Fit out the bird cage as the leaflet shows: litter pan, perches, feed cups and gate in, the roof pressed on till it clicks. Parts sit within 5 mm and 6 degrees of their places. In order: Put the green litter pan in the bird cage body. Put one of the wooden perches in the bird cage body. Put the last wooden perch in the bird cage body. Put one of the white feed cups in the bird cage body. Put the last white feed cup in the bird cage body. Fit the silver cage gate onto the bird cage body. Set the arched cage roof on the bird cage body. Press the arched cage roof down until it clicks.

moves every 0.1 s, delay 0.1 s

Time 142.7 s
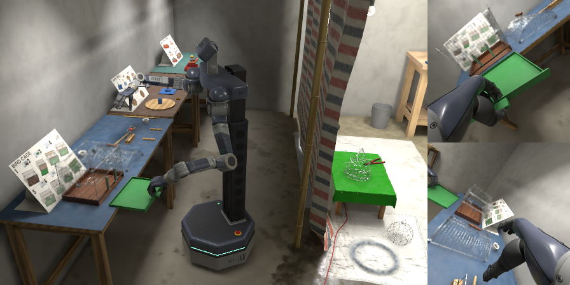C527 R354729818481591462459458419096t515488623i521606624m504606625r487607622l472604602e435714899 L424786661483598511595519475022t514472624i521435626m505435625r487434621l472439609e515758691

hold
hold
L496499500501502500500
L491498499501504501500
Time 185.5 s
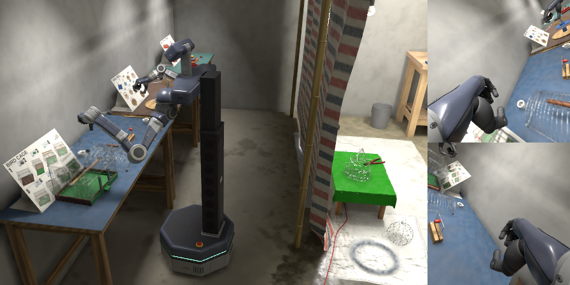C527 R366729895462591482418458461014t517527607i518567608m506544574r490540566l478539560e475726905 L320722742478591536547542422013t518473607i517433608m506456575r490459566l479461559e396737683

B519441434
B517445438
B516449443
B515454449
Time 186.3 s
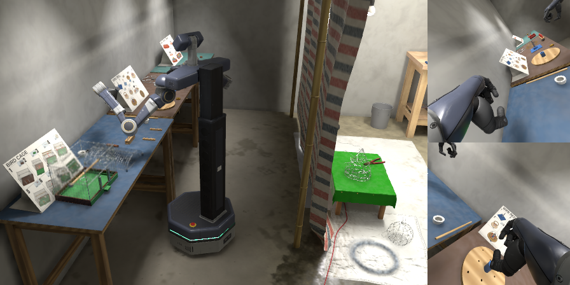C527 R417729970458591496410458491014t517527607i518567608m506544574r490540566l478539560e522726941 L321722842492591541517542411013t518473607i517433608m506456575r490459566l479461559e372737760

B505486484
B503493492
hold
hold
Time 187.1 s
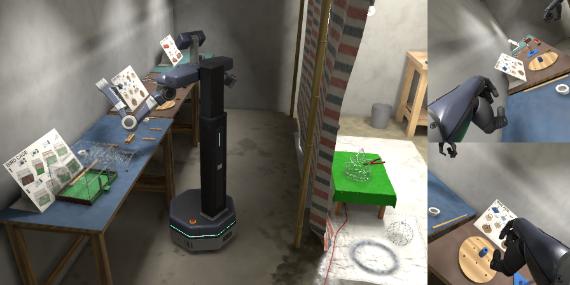C527 R426729978458591498409458496014t517527607i518567608m506544574r490540566l478539560e530726945 L324722856494590542513543410013t518473607i517433608m506456575r490459566l479461559e371737773

L508514517498502500500
L512522526497503500500
L515527533497504500500
L517529536497504500500
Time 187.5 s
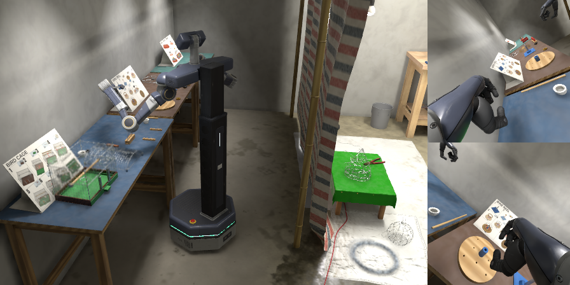C527 R426729979458591498409458496014t517527607i518567608m506544574r490540566l478539560e530726945 L327728863495592540510540409013t518473607i517433608m506456575r490459566l479461559e371739776

L517530537496504501500e498507516
L517530537496504501500e497505516
L517530536496504500500e497505519
L517530536497504500500e497505521
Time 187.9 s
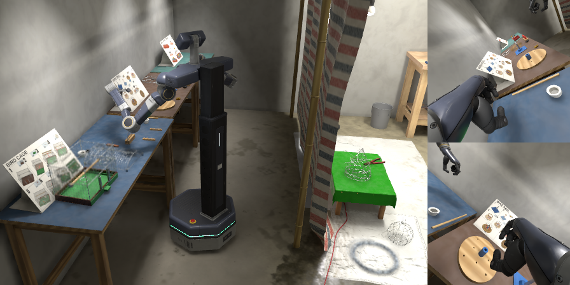C527 R426729979458591498409458496014t517527607i518567608m506544574r490540566l478539560e530726945 L334741880497594534504534406013t518473607i517433608m506456575r490459566l479461559e370743783

L517530537497504500500
L517530537496504500500
L517529536496504501500
L517530536497504501500
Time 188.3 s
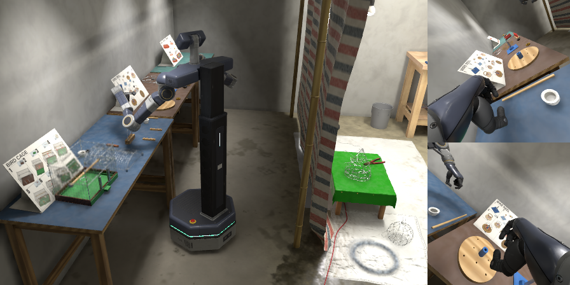C527 R426729979458591498409458496014t517527607i518567608m506544574r490540566l478539560e530726945 L341755896500596528498528404013t518473607i517433608m506456575r490459566l479461559e368744793

L516530536497504500500
L516529537497504500500e495497529
L516529536497504501500
L515527534497504501500
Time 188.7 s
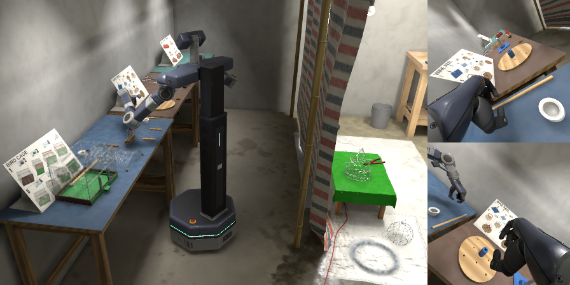C527 R426729979458591498409458496014t517527607i518567608m506544574r490540566l478539560e530726945 L348769913502597523491523403013t518473607i517433608m506456575r490459566l479461559e367745806

L514524531497503500500
L510517522498502500500
L506510513
L503504505500501501500
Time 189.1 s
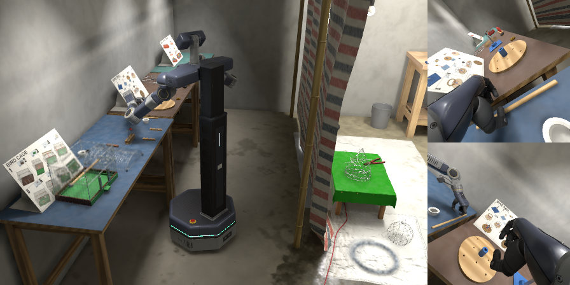C527 R427729979458591498409458496014t517527607i518567608m506544574r490540566l478539560e530726945 L354780926503598517486517402013t518473607i517433608m506456575r490459566l479461559e367743818

L502501501
L500500499
hold
hold
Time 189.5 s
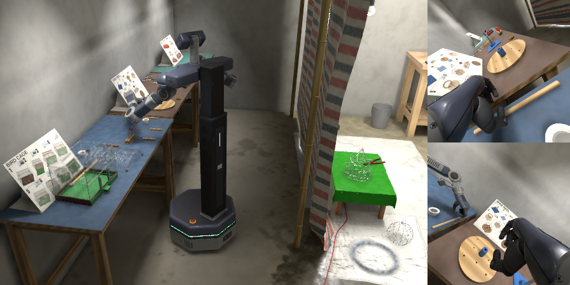C527 R427729979458591498409458496014t517527607i518567608m506544574r490540566l478539560e530726945 L355781928502599517485517403013t518473607i517433608m506456575r490459566l479461559e367743820

hold
L500507496
L499514494501500499500
L499517495
L500516497
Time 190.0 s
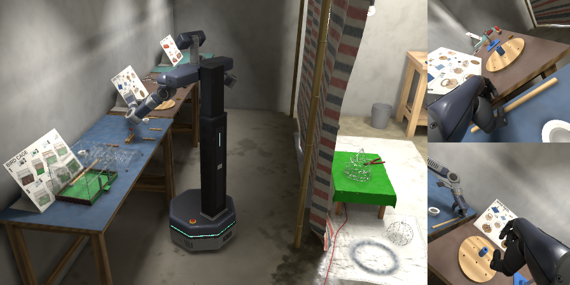C527 R427729979458591498409458496014t517527607i518567608m506544574r490540566l478539560e530726945 L355785927503598517485517403013t518473607i517433608m506456575r490459566l479461559e368745819

L500515498500501500500
L500513498e501500501
L500510499
L500507499
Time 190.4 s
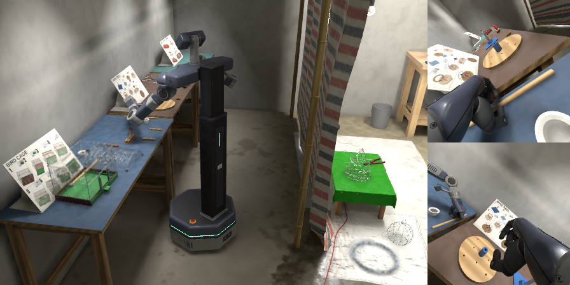C527 R427729979458591498409458496014t517527607i518567608m506544574r490540566l478539560e530726945 L355792927503598517485518403013t518473607i517433608m506456575r490459566l479461559e370747819

L501504499
hold
hold
Lt500495500i501505500
hold
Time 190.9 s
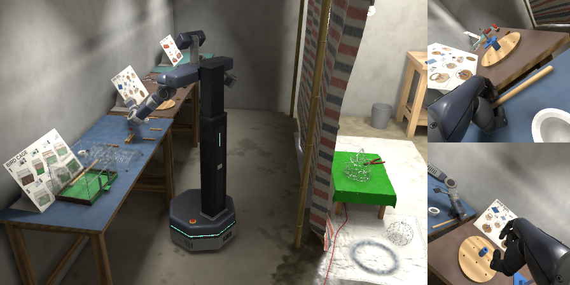C527 R427729979458591498409458496014t517527607i518567608m506544574r490540566l478539560e530726945 L355794927503598517485518403013t518473607i517433608m506456575r490459566l479461559e370747820

Li500505500
Li500505500
Li500505500
Lt500498500i501505500
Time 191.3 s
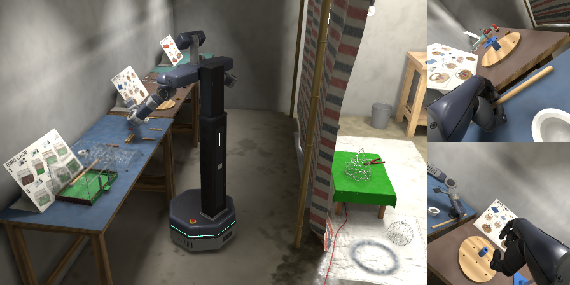C527 R427729979458591498409458496014t517527607i518567608m506544574r490540566l478539560e530726945 L355794927503598517485518403005t518468607i518439608m506456575r490459566l479461559e370747820

Lt500497500i501506500
Lt500496500i501506500
Lt500500499i500501499
L500500498t500498497i500503497m500500498r500500499l500500499
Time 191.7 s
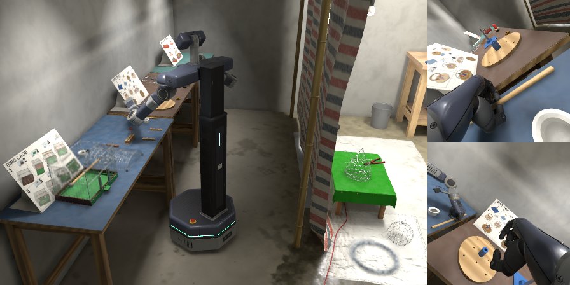C527 R427729979458591498409458496014t517527607i518567608m506544574r490540566l478539560e530726945 L355794927503598518485518403001t517466607i519444609m506456575r490459566l479461559e370747820

Lt500497497m500500497r500500497l500500497
Lt501496498i501505498m500500497
L500498499m500500497r500500497l501500497
L500495499m500500497r500500497l501499498
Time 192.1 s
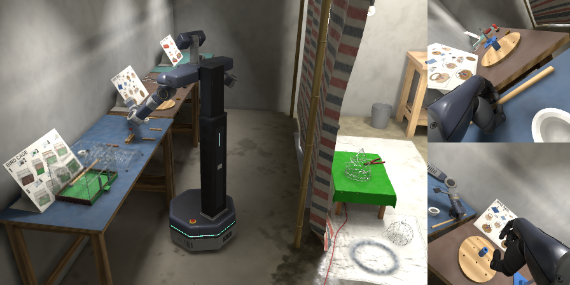C527 R427729979458591498409458496014t517527607i518567608m506544574r490540566l478539560e530726945 L355794927503598517485518403001t517466606i519444608m506456572r490460563l479461557e370747819

L501491499t500496498m500500497l501499498
L500488498m500500497r500500497l500500498
L500485498
L500480499m500500497r500499498l500499498
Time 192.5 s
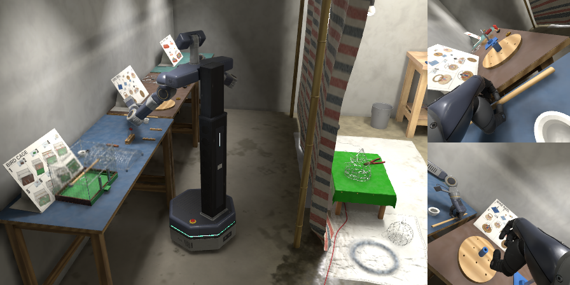C527 R426729979458591498409458496014t517527607i518567608m506544574r490540566l478539560e530726945 L355791927503598517485518403001t518466607i519444609m506456568r490460560l479460554e370746819

L500480499
L501483499
L501489499m500500499r499499499
L500494499
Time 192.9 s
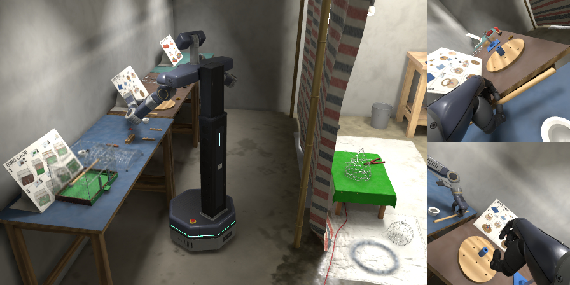C527 R427729979458591498409458496014t517527607i518567608m506544574r490540566l478539560e530726945 L355783927503598518485518403001t517466607i519444609m506456565r490459558l479459553e368744819

hold
hold
L501499498
hold
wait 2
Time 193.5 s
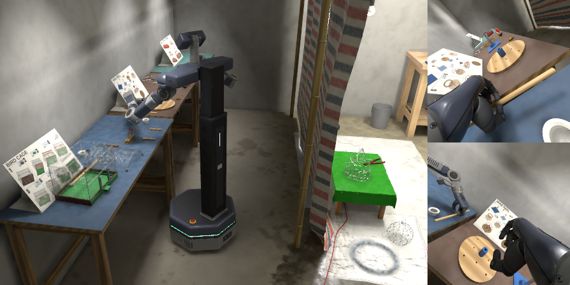C527 R427729979458591498409458496014t517527607i518567608m506544574r490540566l478539560e530726945 L355781927503598517485518403001t517466607i519444609m506456565r490458558l479459553e367744819

L499488499501497500500
L497475499502494501500
L495463498503492501500e491490494
L494454498504490501500e489487494
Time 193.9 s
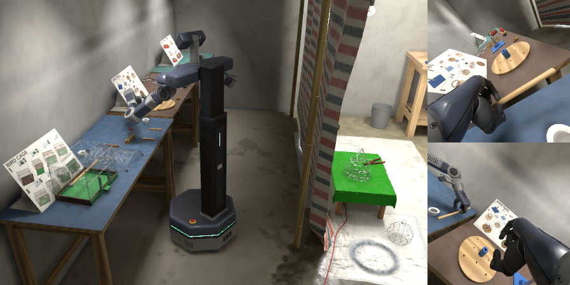C527 R426729979458591498409458496014t517527607i518567608m506544574r490540566l478539560e530726945 L354774927501598520490520402001t517466607i519444609m506456565r490458558l479459553e367743818

L494450498505488501500e490487496
L494449498505488500500
L494449498504488500500
L493448498504488501500
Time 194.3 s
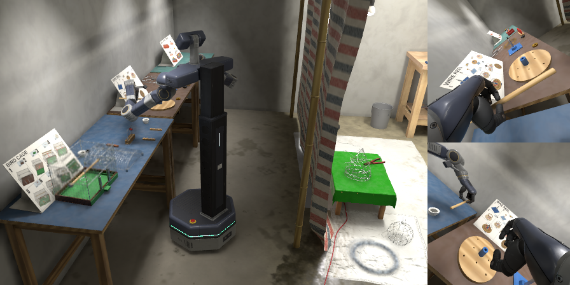C527 R426729979458591498409458496014t517527607i518567608m506544574r490540566l478539560e530726945 L350749927496596527510527404001t517466607i519444609m506456565r490458558l479459553e361736816

L494449498505488501500
L494449498505488501500e489477507
L494449499504488501500e489474509
L494448499504488501500e491474511
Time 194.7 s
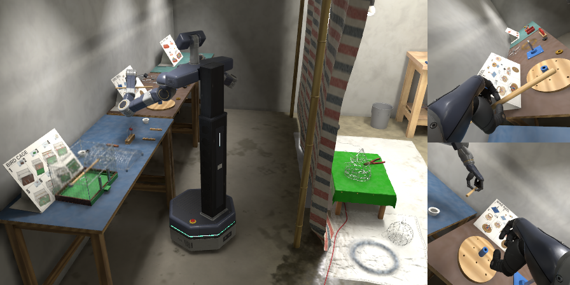C527 R426729979458591498409458496014t517527607i518567608m506544574r490540566l478539560e530726945 L347729926490594531524533409001t517466607i519444609m506456565r490458558l479459553e358729817

L494448498505488501500e493474512
L494449498505489501500e493471511
L495452498504489501500
L495457498503490501500
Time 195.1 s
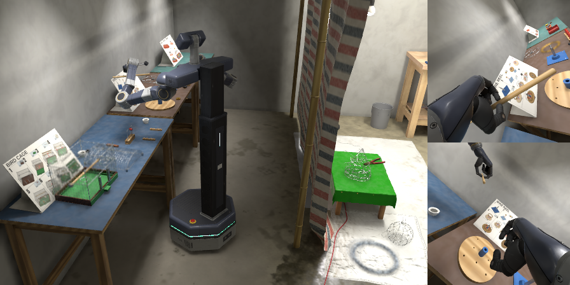C527 R426729979458591498409458496014t517527607i518567608m506544574r490540566l478539560e530726945 L344707927483592536539539417001t517466607i519444609m506456565r490458558l479459553e354717822

L496468499503492501500
L497479499502495500500
L499489498501498500500
hold
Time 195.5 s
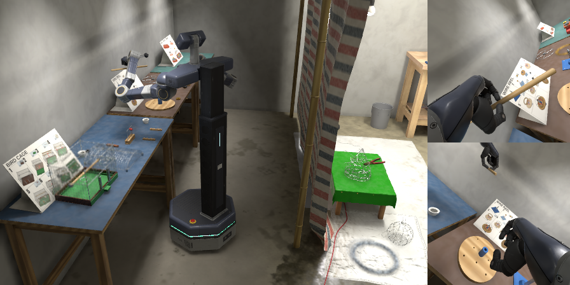C527 R427729979458591498409458496014t517527607i518567608m506544574r490540566l478539560e530726945 L343694927479591537548542423001t517466607i519444609m506456565r490458558l479459553e353708827

Lt501497499i501505497
hold
hold
hold
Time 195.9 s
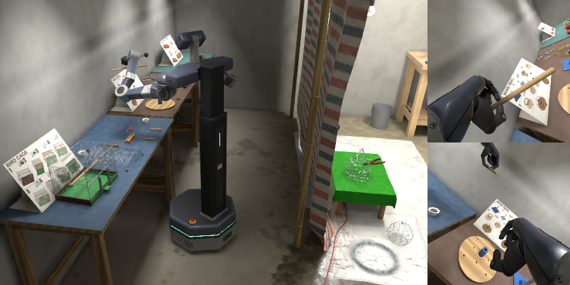C527 R426729979458591498409458496014t517527607i518567608m506544574r490540566l478539560e530726945 L343694927479591537548542423001t518467607i519445608m506456565r490458558l479459553e353708827

L500500498
hold
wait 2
B499502502
B498508508
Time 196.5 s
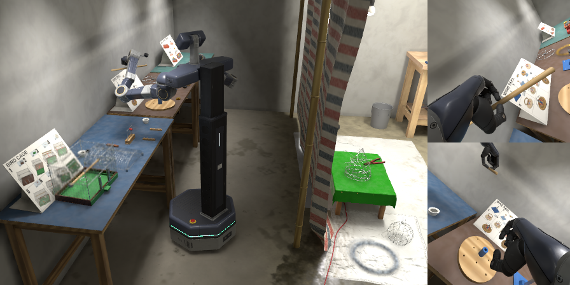C527 R426729979458591498409458496014t517527607i518567608m506544574r490540566l478539560e530726945 L343694926479591537548542423001t518467607i519445608m506456565r490458558l479459553e353708827

B496516516
B494525524
B491533532
B489540540
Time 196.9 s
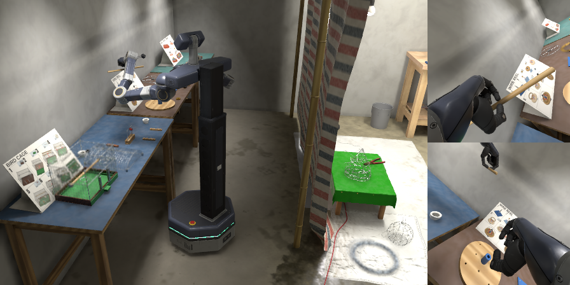C527 R417729971458591496410458492014t517527607i518567608m506544574r490540566l478539560e522726942 L336694915477591535551542425001t518467607i519445608m506456565r490458558l479459553e351708815

B487546546
B485552552
B483556557
B482560561
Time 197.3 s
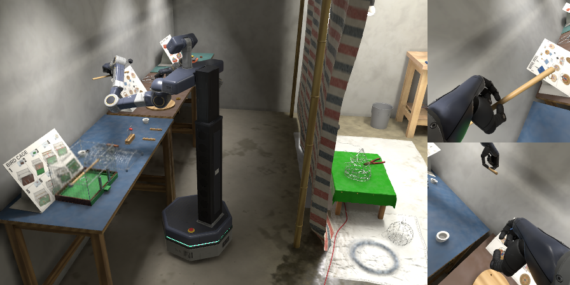C527 R390729942459591490412458480014t517527607i518567608m506544574r490540566l478539560e499726928 L317694875472591532561542433001t518467607i519445608m506456565r490458558l479459553e347708779

L501499497 B481563563
B480565565
B480566566
B480565566
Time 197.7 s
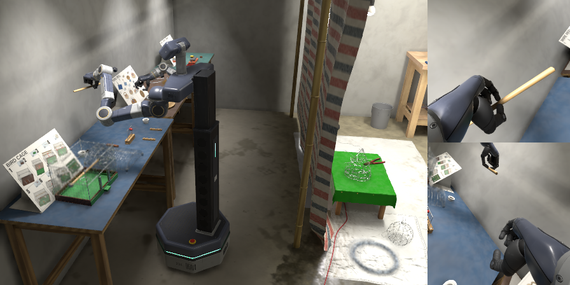C527 R360729897462591483417458463014t517527607i518567608m506544574r490540566l478539560e470726904 L302695817467591526573542446001t518467607i519445608m506456565r490458558l479459553e349708728

B480563564
B481561562
B483558558
B485553553
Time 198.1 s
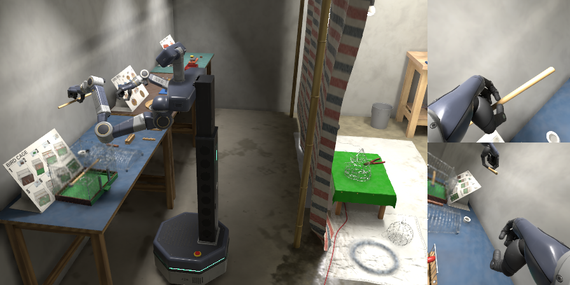C527 R340729845466591475426458447014t517527607i518567608m506544574r490540566l478539560e445726874 L298694755462591519582542462001t518467607i519445608m506456565r490458558l479459553e362708678

B486547548
B488541542
B491534534
B493526526
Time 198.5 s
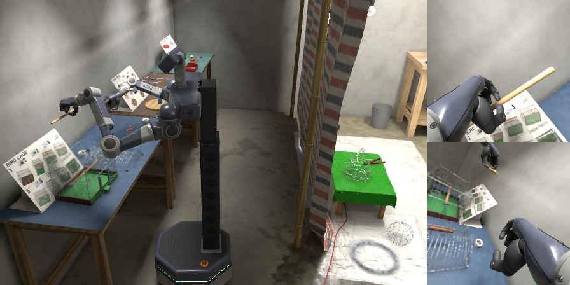C527 R331729804470591471435458436014t517527607i518567608m506544574r490540566l478539560e431726849 L304695708460590513587543474001t518467607i519445608m506456565r490458558l479459553e378708642

B495518518
B498510510
hold
Lt501496498
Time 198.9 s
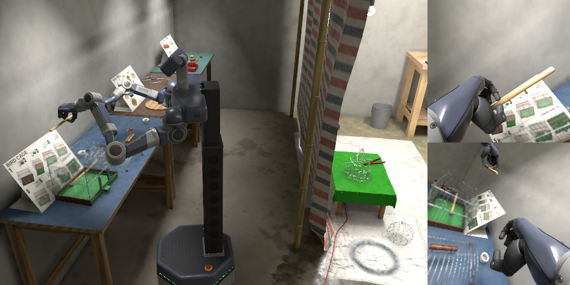C527 R330729787472591469439458433014t517527607i518567608m506544574r490540566l478539560e426726838 L308694690459590511588543480001t518467607i519445608m506456565r490458558l479459553e386708629

hold
hold
hold
hold
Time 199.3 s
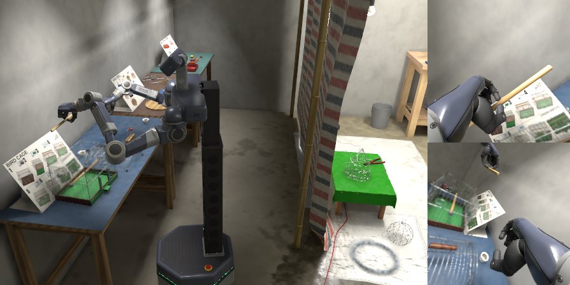C527 R329729788472591469439458433014t517527607i518567608m506544574r490540566l478539560e426726838 L307694692459591510588542479001t519467607i519445608m506456565r490458558l479459553e386708629

hold
hold
hold
hold
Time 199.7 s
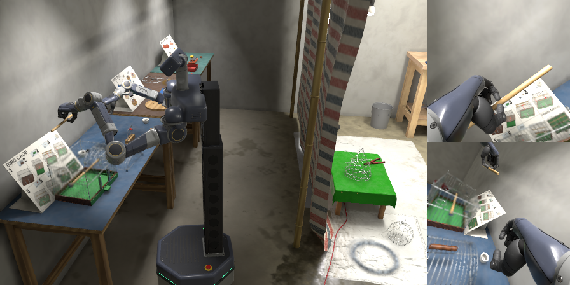C527 R329729788472591469439458433014t517527607i518567608m506544574r490540566l478539560e426726838 L307694691459591511588542480001t519467607i519445608m506456565r490458558l479459553e386708629

L502509498
L503521497
L503533496
L503540495500499500500
